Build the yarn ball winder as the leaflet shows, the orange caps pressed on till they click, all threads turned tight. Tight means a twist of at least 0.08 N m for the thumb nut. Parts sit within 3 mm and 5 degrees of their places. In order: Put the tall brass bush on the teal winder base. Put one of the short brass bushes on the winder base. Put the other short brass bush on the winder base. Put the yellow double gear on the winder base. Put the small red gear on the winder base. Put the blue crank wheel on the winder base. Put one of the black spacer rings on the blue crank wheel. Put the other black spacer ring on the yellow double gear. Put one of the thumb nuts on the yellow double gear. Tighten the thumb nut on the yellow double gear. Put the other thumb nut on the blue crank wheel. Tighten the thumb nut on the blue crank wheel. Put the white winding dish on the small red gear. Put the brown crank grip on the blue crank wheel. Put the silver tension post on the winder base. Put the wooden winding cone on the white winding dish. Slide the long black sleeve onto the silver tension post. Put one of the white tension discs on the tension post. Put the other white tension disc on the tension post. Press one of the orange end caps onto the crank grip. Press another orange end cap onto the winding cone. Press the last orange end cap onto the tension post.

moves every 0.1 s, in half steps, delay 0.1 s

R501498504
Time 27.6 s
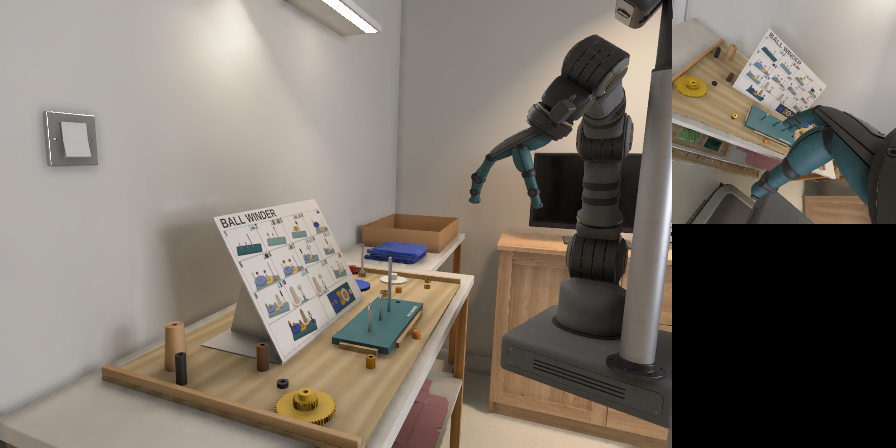C509 R567517421500600500431500572080t513490603i520589604m505590605e630490466

hold
Ri501500500
Rm501500500
Ri502500500m502500500
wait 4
R499500502i500499500
R494508504500498500500t500506501i500491501m500494500
R485520508500494500500t500511501i500486501m500488500
R470540515500486500500t500512501i500486501m500488500
R454558523498480499500t500512500i500488500m500488500
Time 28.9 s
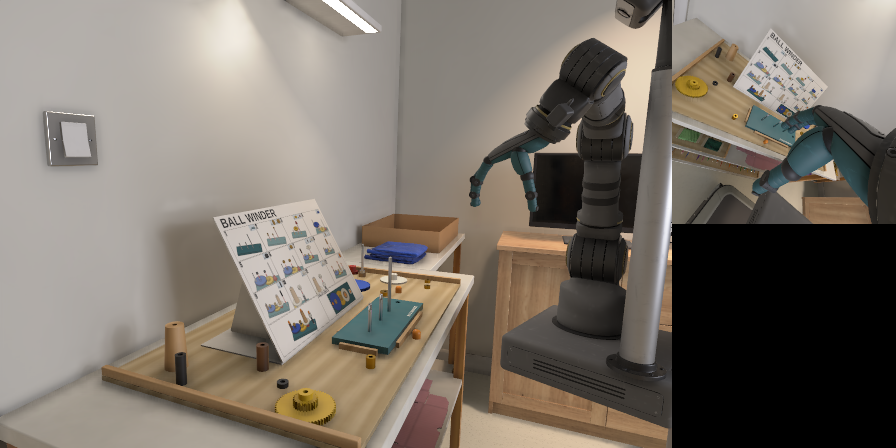C509 R565518421500600501430500571074t513495604i520580605m505584605e630490466

R440578528498474499500t500511500i500489500m500488500
R430590532497472501500t500512500i500490500m500488500
R424598532499468502500t500512500i500495500m500488500
R423600533499468502500t500504500i500495500m500495500
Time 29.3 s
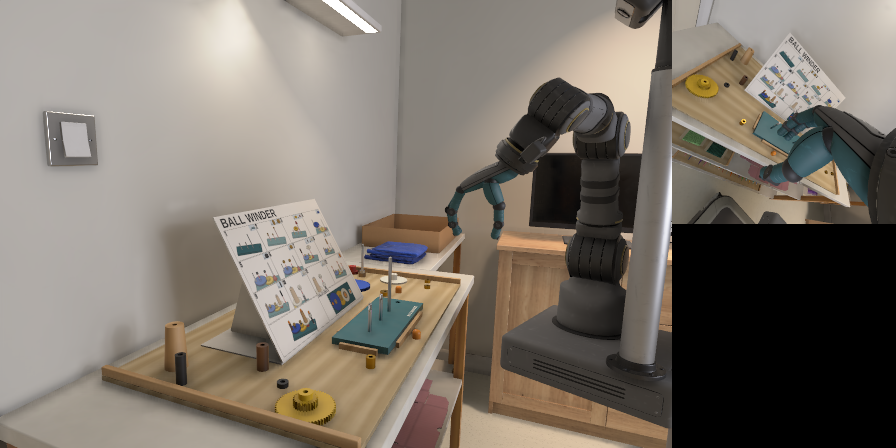C509 R555532425501600500420500560045t513509605i520566606m505569605e631489469

R423600535499466502500t500503500m500496500
R423602533499466502500t500499500i500498500m500499500
R422602533497468501500t500508499i500496499m500495499
R422602533497468501500t500502500i500500499m500499500
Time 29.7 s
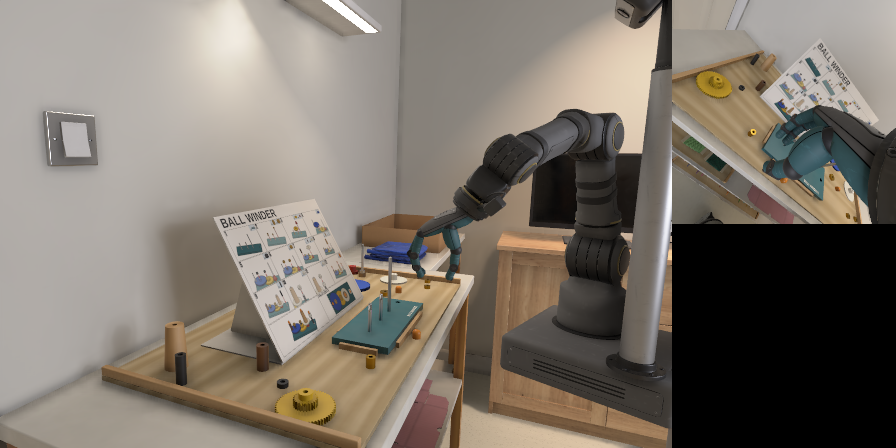C509 R541551430500600501409500542034t513515605i520561606m505562605e627490469

R422602533497468501500t500506499i500497499m500497499
R423598533499468502500t500499500i500502500m500501500
R430590532499470502500
R441576526499474502500i500502501
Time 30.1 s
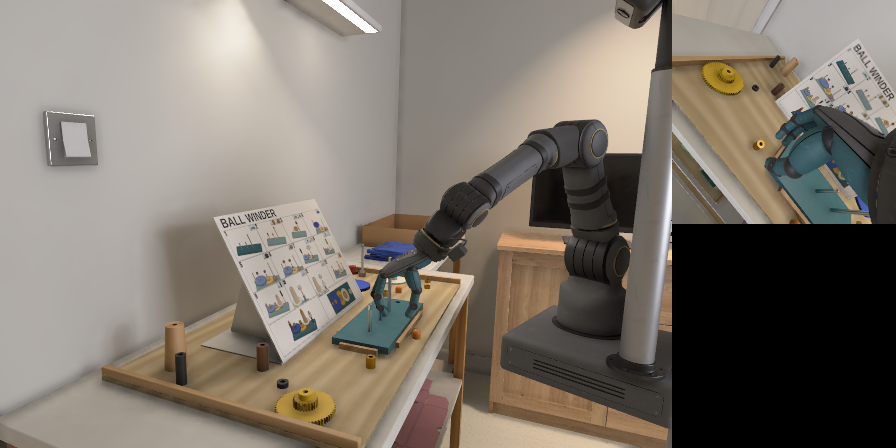C509 R526570436501600500403501523027t513520604i520559605m505559605e617494467

R458556520499480502500
R472536514499488502500
R485518506
hold
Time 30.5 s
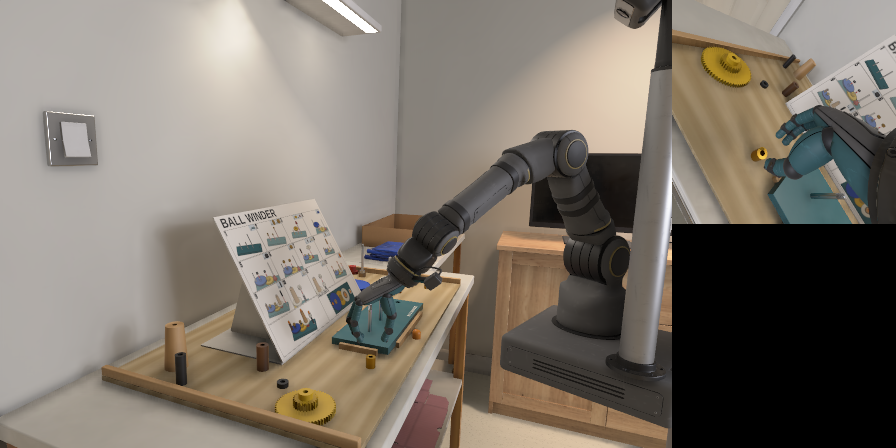C509 R517582439500600500400500509030t513518604i520561606m505561605e608499467

R499500502
hold
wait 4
R501496503
hold
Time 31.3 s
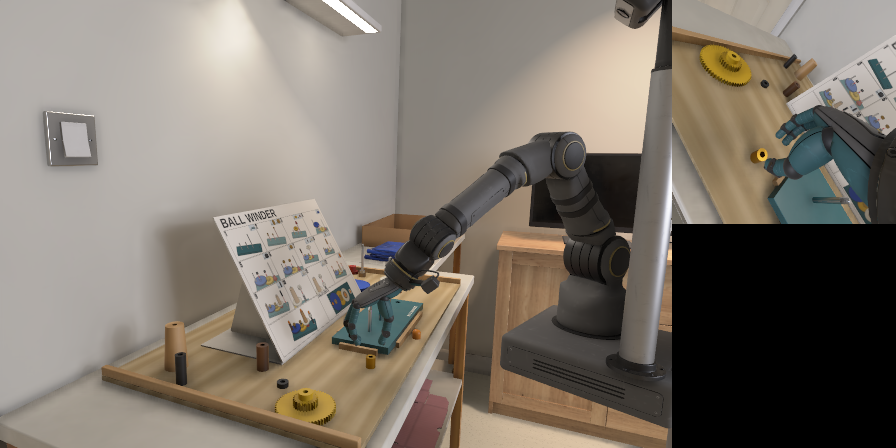C509 R517583440500600500400500509030t513518604i520561606m505561605e608499467

hold
hold
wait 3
R501510496
R504520493
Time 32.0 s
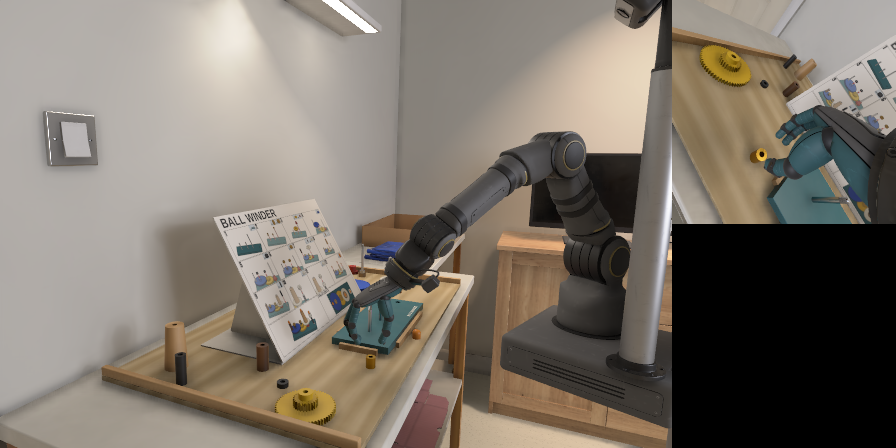C509 R517582440500600500400500509030t513518604i520561606m505561605e608499467

R504534495
R503540499
R499538502
R500528500
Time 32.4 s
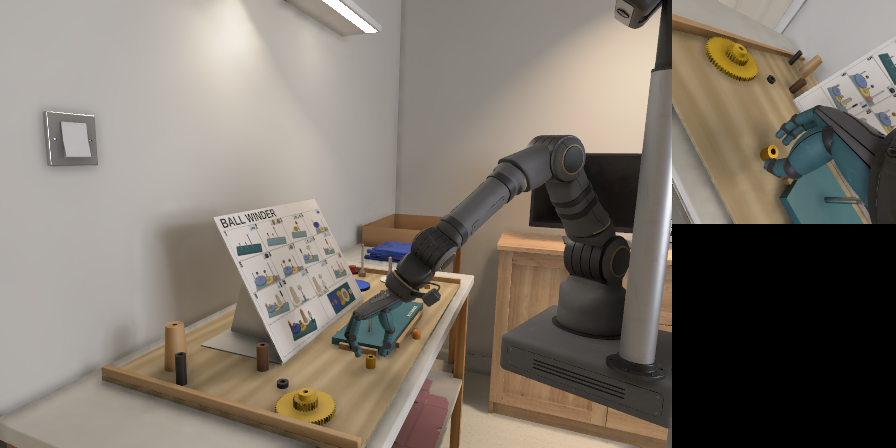C509 R517589438500600500400500509030t513518604i520561606m505561605e606501465

R501514503
hold
hold
hold
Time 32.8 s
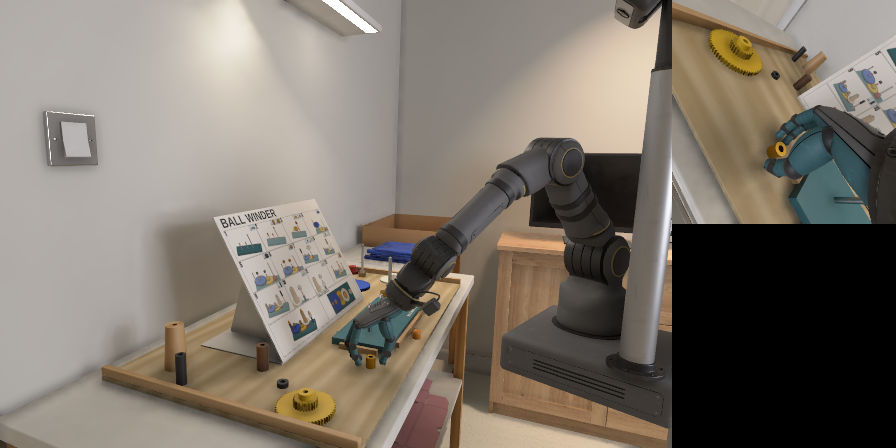C509 R517592438500600500400500509030t513518604i520561606m505561605e605502463

Rt500503500i500496499m500498500
Rt500505500i500494499m500496500
Ri500495500m500496500
Rt500504500i500496500m500496500
Rt500504500i500496500m500496500
Ri500496500m500496500
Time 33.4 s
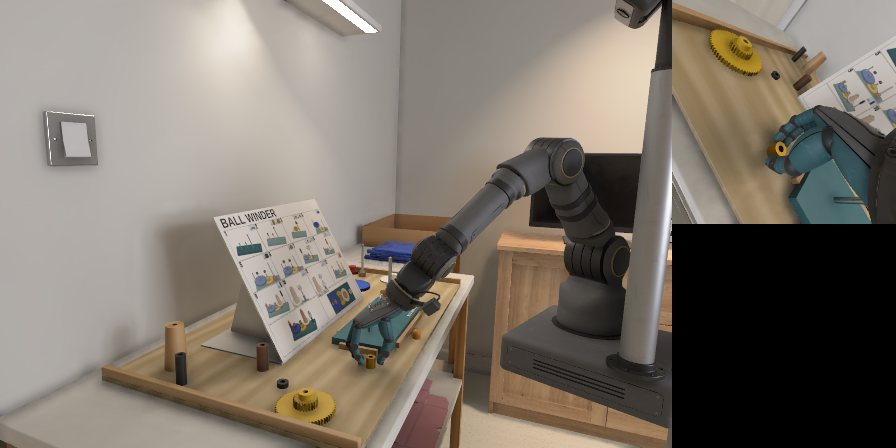C509 R517592438500600500400500509021t513522604i520556605m505556605e605502463

Rt500503500i500496500m500496500
Rt500504500i500496500m500496500
Ri500496500m500496500
Rt500499500i500496500m500501500
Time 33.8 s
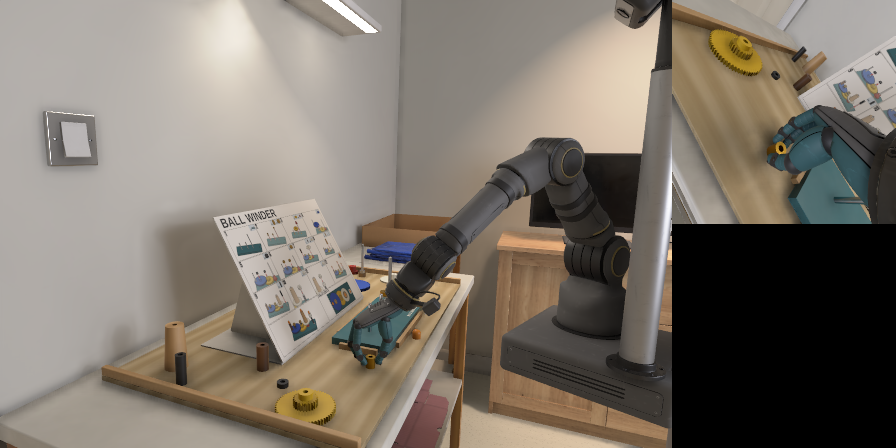C509 R517592438500600500400500509013t513526604i520551605m505552605e605502463

Rt500503499i500499499m500499499
Rt500509498i499498499m500496499
Rt501511497i499498499m500495498
Rt501508498m500496499
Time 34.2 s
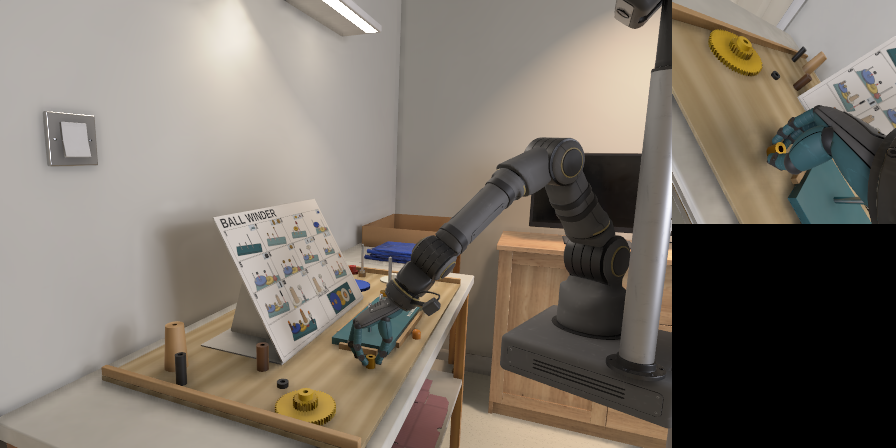C509 R517592438500600500400500509011t513526604i520550605m505552605e605502463

Rt501508497i499496498m500496498
hold
Rm500495498
Rt500509497
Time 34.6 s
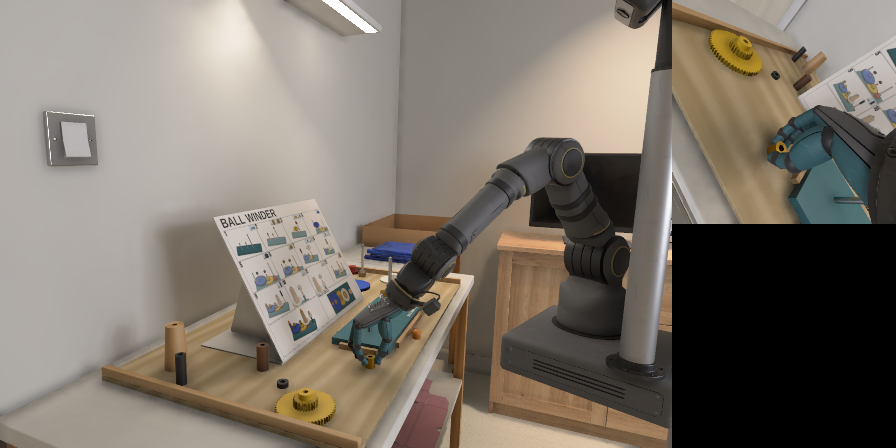C509 R517592438500600500400500509010t513527604i520550605m505551605e605502463

hold
hold
R499488502
R500474506t501509498
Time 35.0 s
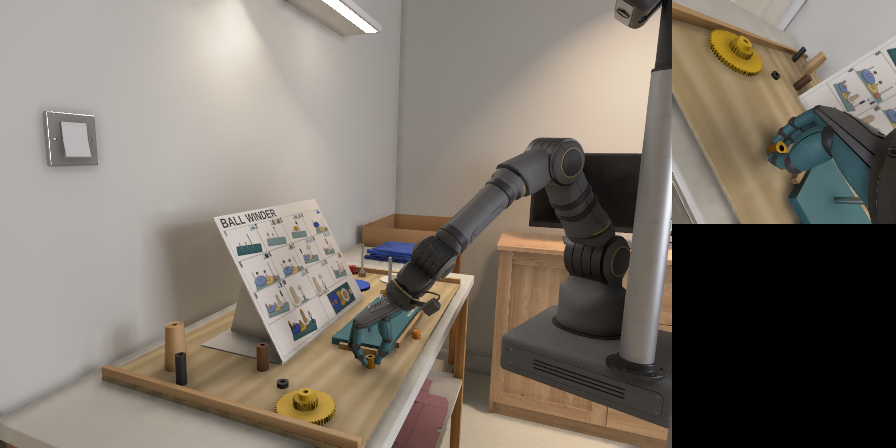C509 R517592438500600500400500509010t513527604i520550604m506551605e605502463

R501454522498502499500
R504440544498506499500
R506430571500510500500t501510497
R505426592500514500500
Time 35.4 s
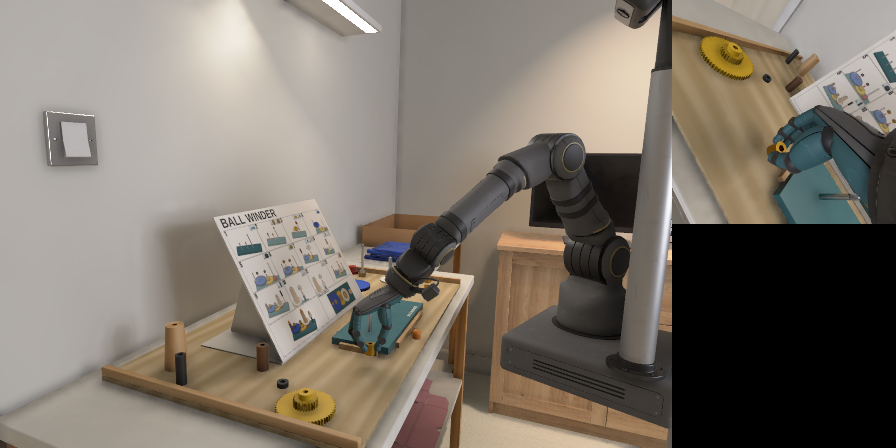C509 R517585442500600500401500510010t513527604i520550604m506551605e608499467

R507424606500516500500i499495499m499494498
R506426608500516500500t501511496m499494497
R507442597501516498500t501512496
R504462582501514498500i499494498m500494497
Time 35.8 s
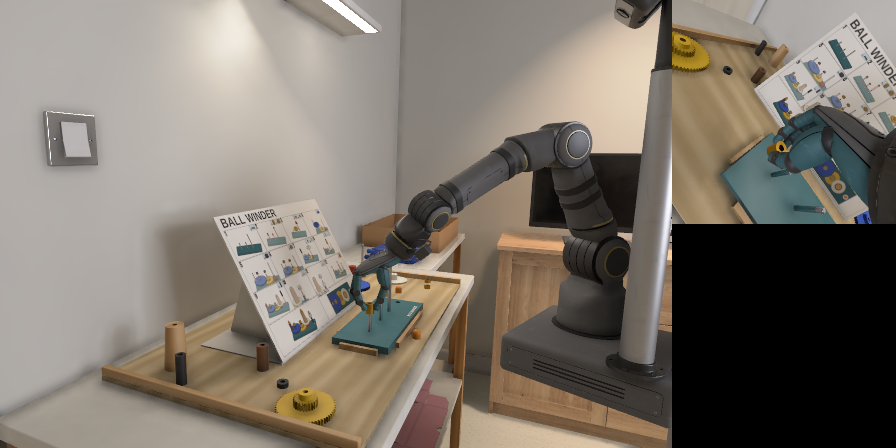C509 R518571460499600499402499519010t513528604i520550605m505551605e615493475

R502490549
R503510524
R502514507
R501508503
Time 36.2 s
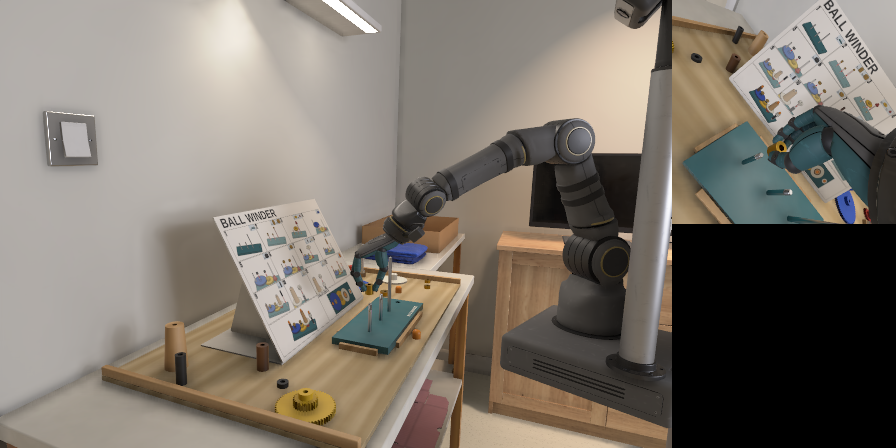C509 R519568470500600500403500525009t513528604i520550605m505551605e617492478

hold
hold
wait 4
R501498498
R502500494
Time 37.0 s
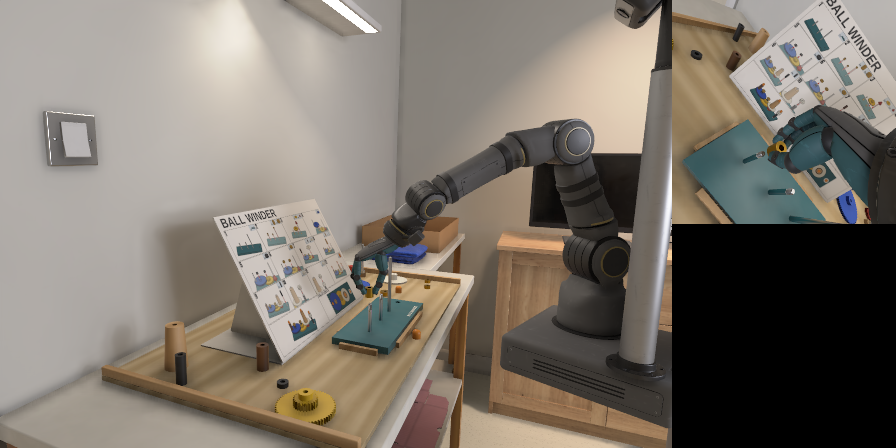C509 R519569470500600500403500525009t513528604i520550605m505551605e617492478

R504502493
R504504495
R503508497
R500512500t500511497
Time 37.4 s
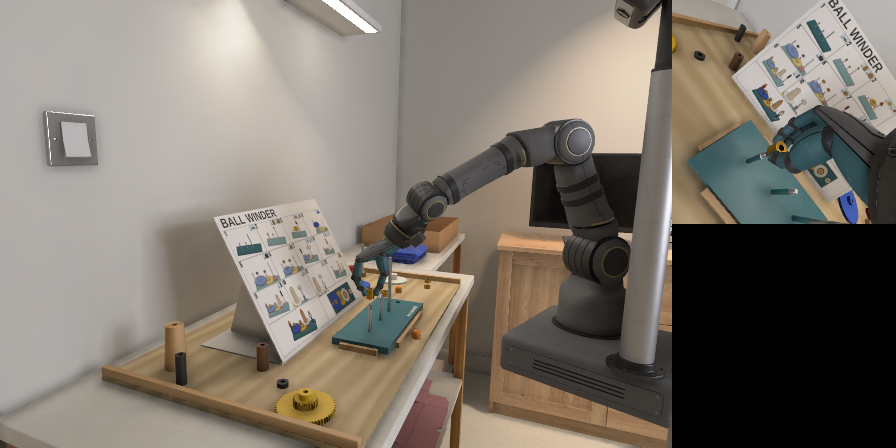C509 R519569469500600500403500525009t513528604i520550605m505551605e617492477

R502512501
R501508503
R501504503
R499504504
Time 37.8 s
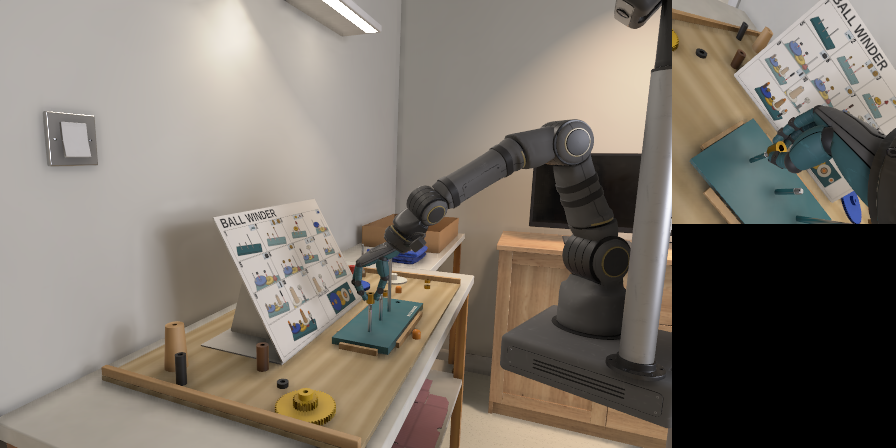C509 R519571469500600500403500525010t513528604i520550605m505551605e616493477

hold
R499502504
R499502504
R499504502
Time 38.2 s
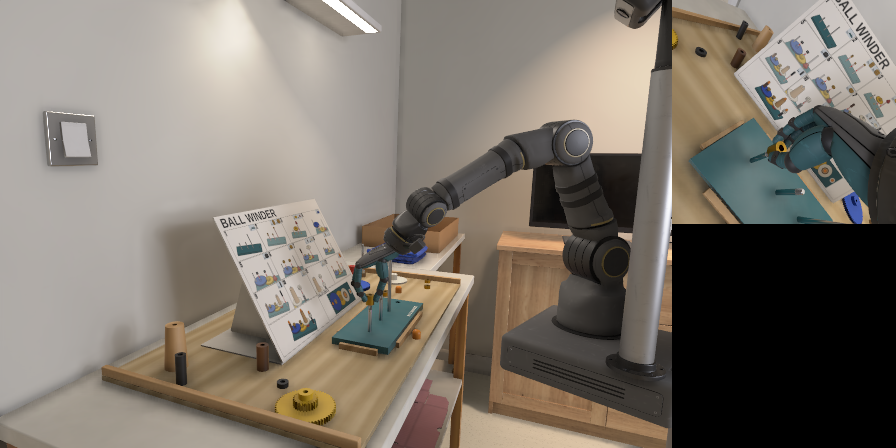C509 R519572469500600500403500525010t513528604i520550605m505551605e616493477

R501504503
R502506501
hold
hold
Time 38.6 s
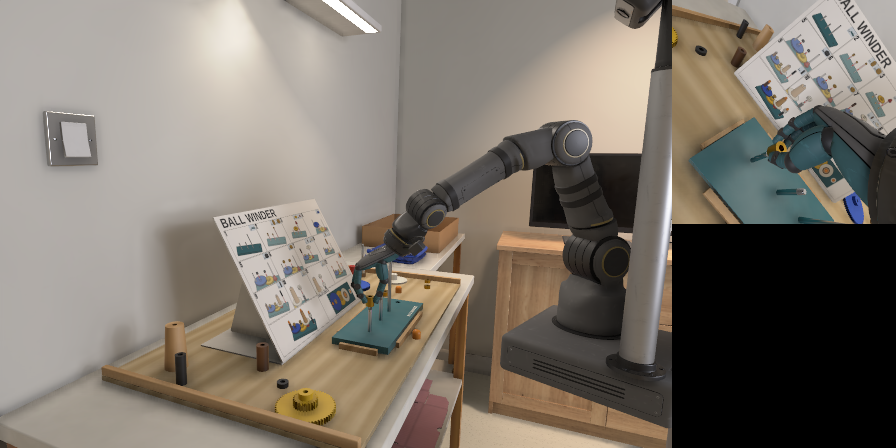C509 R519573469500600500403500525010t513528604i520549605m505551605e616493477

hold
R501508503499500504500
R503518503
R503532503499500504500
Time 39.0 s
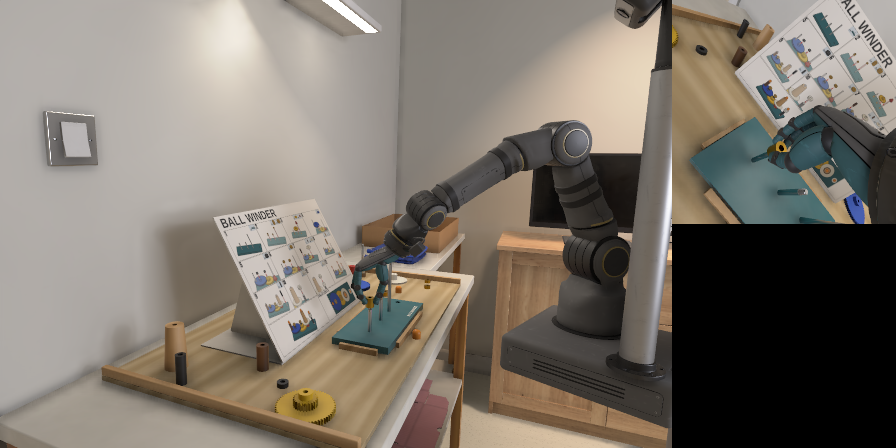C509 R519574469500600500403500525010t513528604i520549605m505551605e615493476

R501542503
R499550502
R500550500
R501540503
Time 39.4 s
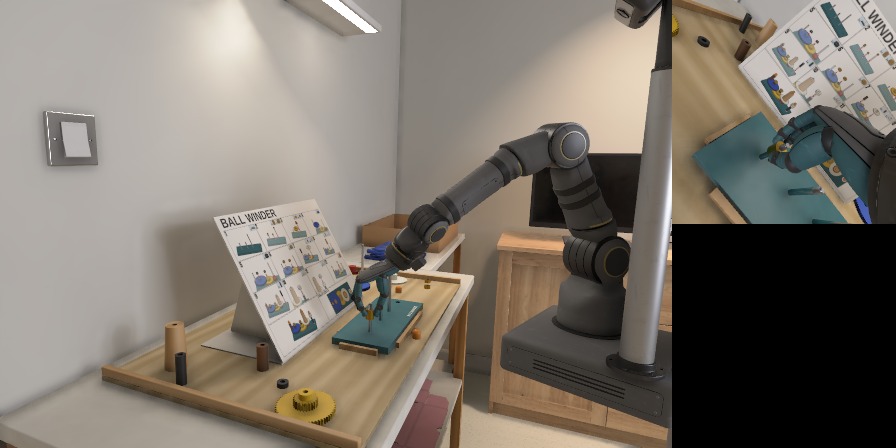C509 R519581469498600499403498525010t513528604i520549605m505551605e613494475

R501526503
R501512503
hold
hold
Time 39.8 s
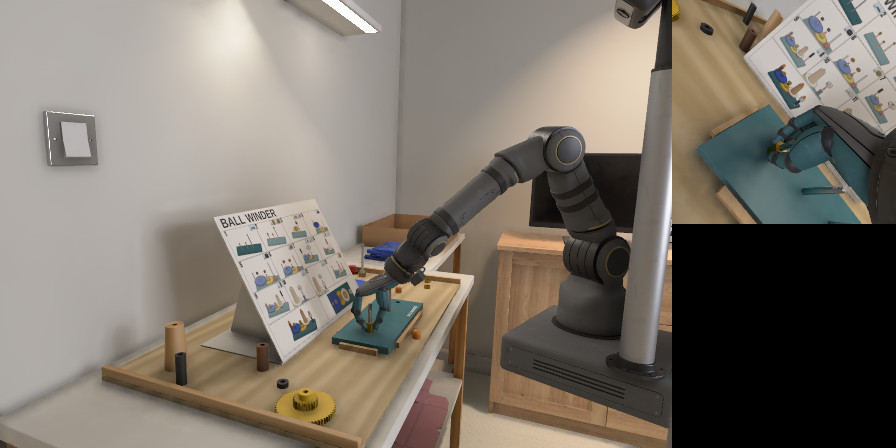C509 R519587469498600499403498525009t512528604i520549605m505551605e610496473

Rt500509497i500496499m500496498
Rt500503499i500499499m500499499
Rt500499500i500501500m500501500
Rt500499500i499501500m500501500
Rt500498500i499502500m500502500
Rt500498500i500503500m500502500
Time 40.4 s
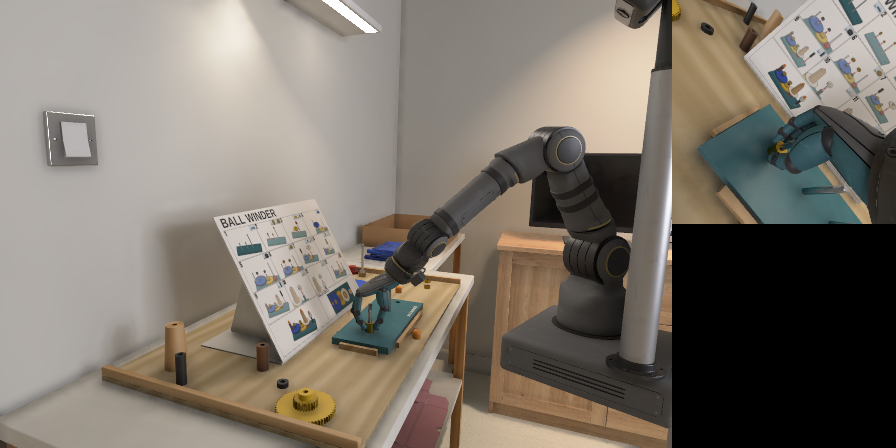C509 R519587469498600499403498525013t512526604i520551605m505553605e610496473

Rt500494500i500506500m500506500
Rt500492500i500509500m500508500
Ri500507500m500506500
hold
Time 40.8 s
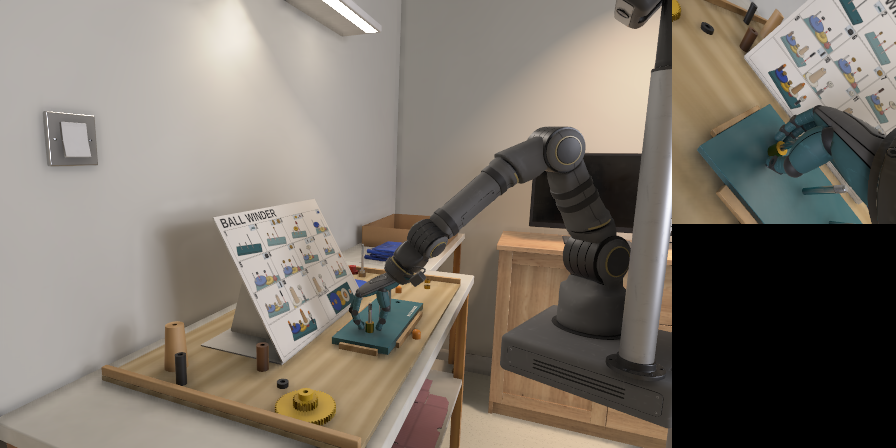C509 R519587469498600499403498525026t512520604i519558605m505559605e610496473

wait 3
Rt501500500
R499496502
R501486503
R501472503
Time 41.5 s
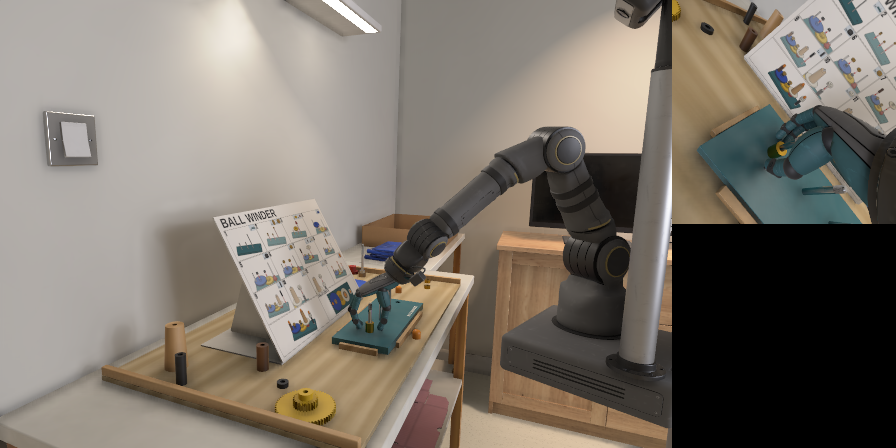C509 R519587469498600499403498525030t513518604i520561605m505561605e610496473

R501450503
R499430502
R501418503
R501412504
